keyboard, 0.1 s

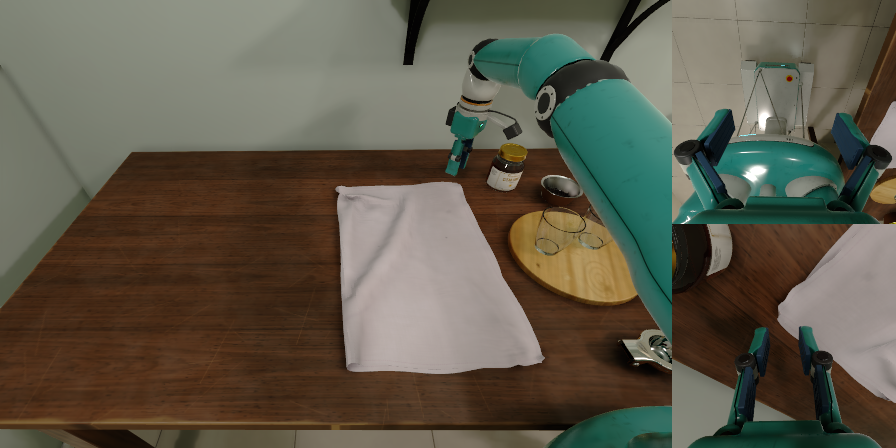R 282 450 668, -3 100 -3, -68 -4 -73, 31. L -81 275 -98, 0 100 0, 1 0 100, 96. Camera 506, -1 69 72, 100 1 0

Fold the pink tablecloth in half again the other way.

R> d1 f9
